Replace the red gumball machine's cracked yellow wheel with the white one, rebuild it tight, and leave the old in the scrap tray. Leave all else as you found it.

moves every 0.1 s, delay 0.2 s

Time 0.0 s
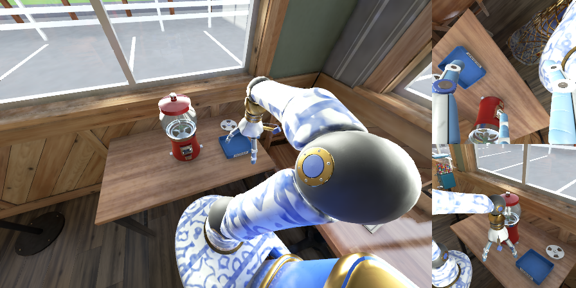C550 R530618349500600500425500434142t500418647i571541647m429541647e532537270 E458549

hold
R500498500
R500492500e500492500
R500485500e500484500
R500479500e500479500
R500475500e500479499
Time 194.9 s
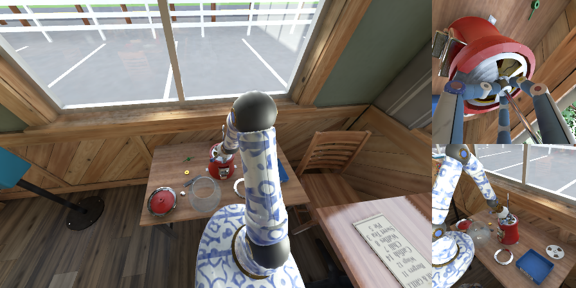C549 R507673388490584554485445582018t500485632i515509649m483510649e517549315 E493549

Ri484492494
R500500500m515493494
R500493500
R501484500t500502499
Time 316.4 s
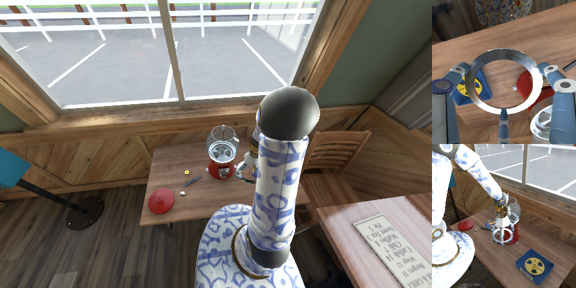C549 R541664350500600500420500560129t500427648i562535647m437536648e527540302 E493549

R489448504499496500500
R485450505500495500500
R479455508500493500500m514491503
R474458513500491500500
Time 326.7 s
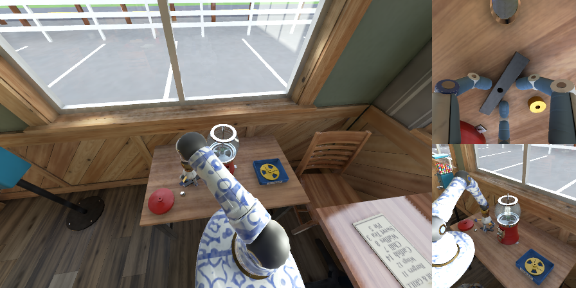C549 R458721365500600500442500581045t500469633i526515633m474515633e477590326 E493549

Rt500511500i495497500m509495500
Rt500497499i501500499m505497499
Rt500499498i498497498m502497498
Rt500501497i494494496m504495496
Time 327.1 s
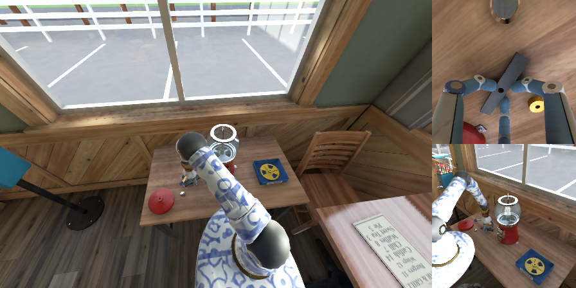C549 R458721365500600500442500581026t500478634i517512634m483512634e477590326 E493549

Rt500506497i491494495m506495495
Rt500506497m507495495
hold
Rt500507496i497495497m503495497
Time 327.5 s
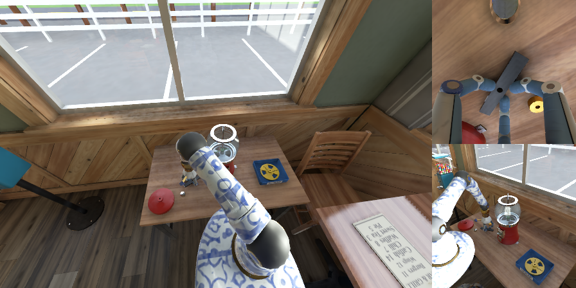C549 R458721365500600500442500581023t500475633i514510632m485510632e477590326 E493549

Rt500506497i498495498m502495498
Ri496495497m503495497
hold
R500499500
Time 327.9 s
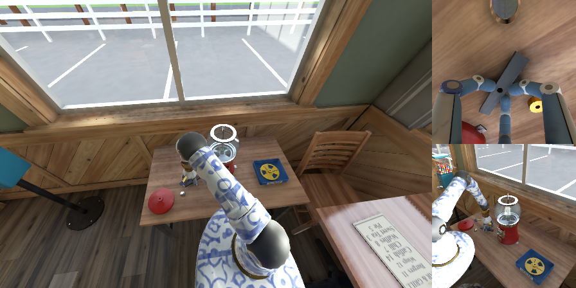C549 R458721365500600500442500581020t500476632i512510631m488510631e477590326 E493549

R500492500
R500483500
R500471500
R500461500
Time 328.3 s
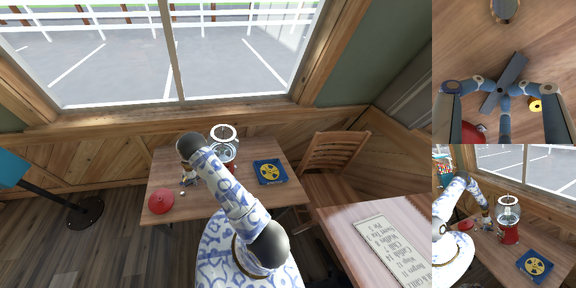C549 R458721365500600500442500581019t500476633i511510631m488510631e478589325 E493549

R500452500i499495498e504466481
R501447500500501499500e506464479
R502445501e510465480
R503445502500501500500
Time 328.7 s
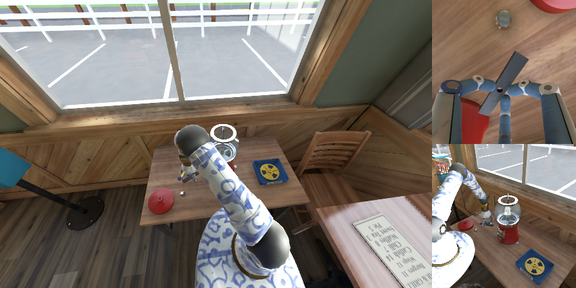C549 R458704365499600500442500581019t500476633i510510631m489509631e480577320 E493549

R503445502500502500500
R505445502
R506446503499502499500
R507446504
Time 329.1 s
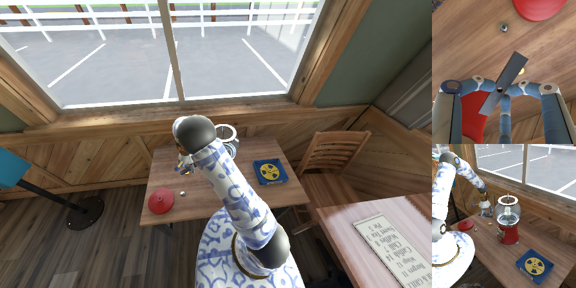C549 R459679366499600501444499583019t500476633i510509631m489509631e486562311 E493549

R509447505500503500500
R511447506500504500500
R515448508499505499500
R520450511499506499500
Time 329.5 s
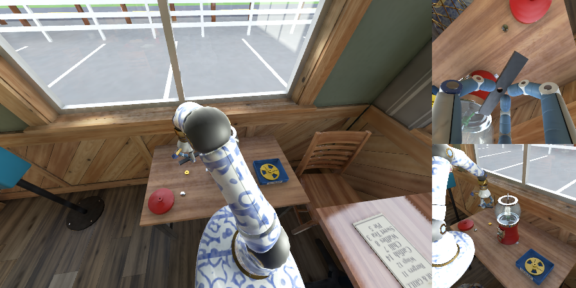C549 R461659367500600501446499584019t500476633i510509631m489509631e493551304 E493549

R526455514500507500500
R531458516500508500500
R533460517500509500500
R533460517500509500500
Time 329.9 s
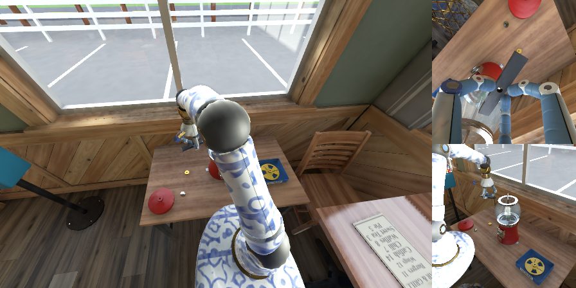C549 R471634371500600501454499589019t500476633i510509631m489509631e501545300 E493549

R533460517499509499500
R534460517499509499500i500494498m502495497e506501506
R534462517500509500500
R533464517500509500500i498495497m502496497
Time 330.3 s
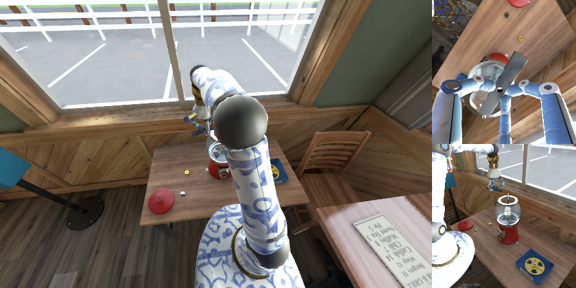C549 R485616379500600500467500594019t500476633i510509631m489509631e507543301 E493549

R531475516500509500500
R527489514500507499500
R520506510500505499500
R513520507500504500500
